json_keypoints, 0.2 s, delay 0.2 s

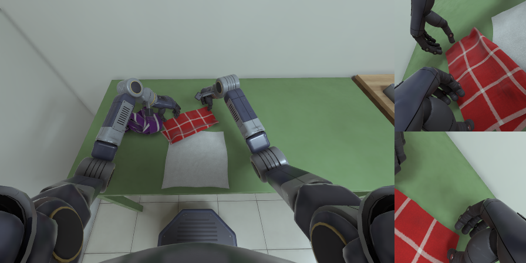R 644 -49 840, 0 0 -100, 91 42 0, 33, tips 15 23 124, 21 71 125, 4 71 125, -13 72 122, -28 74 110. L 567 129 840, 0 0 -100, -45 89 0, 40, tips 15 -19 124, 21 -74 125, 4 -75 125, -12 -75 121, -28 -77 109. Base. Head 0 56. Camera 105 0 1410, 56 0 -83, 0 -100 0
{"right": {"points": [644.5, -48.7, 959.9, 620.2, -60.0, 839.9, 668.6, -37.9, 839.8], "thumb": [15.2, 23.0, 124.4], "index": [21.2, 71.0, 125.1], "middle": [3.9, 71.2, 125.1], "ring": [-12.6, 71.6, 121.6], "little": [-27.8, 73.9, 109.6]}, "left": {"points": [567.8, 128.4, 959.8, 553.8, 155.3, 839.8, 580.9, 101.7, 839.7], "thumb": [15.0, -19.4, 124.4], "index": [20.6, -74.1, 125.0], "middle": [4.3, -74.5, 124.9], "ring": [-12.5, -74.6, 121.4], "little": [-27.7, -77.0, 109.4]}, "base": [0.0, 0.0, 0.000], "head": [-0.001, 0.978]}

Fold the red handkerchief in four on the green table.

{"right": {"points": [642.1, -47.6, 950.2, 617.8, -58.8, 830.2, 666.2, -36.7, 830.1], "thumb": [15.3, 23.0, 123.7], "index": [21.2, 71.0, 125.0], "middle": [3.9, 70.4, 125.1], "ring": [-12.6, 72.0, 121.7], "little": [-27.8, 73.8, 109.6]}, "left": {"points": [568.0, 128.7, 949.1, 554.0, 155.7, 829.2, 581.0, 102.2, 829.0], "thumb": [15.1, -18.9, 124.4], "index": [20.5, -74.3, 125.0], "middle": [4.3, -74.6, 124.9], "ring": [-12.5, -74.4, 121.4], "little": [-27.7, -76.8, 109.4]}, "base": [0.0, -0.1, 0.000]}
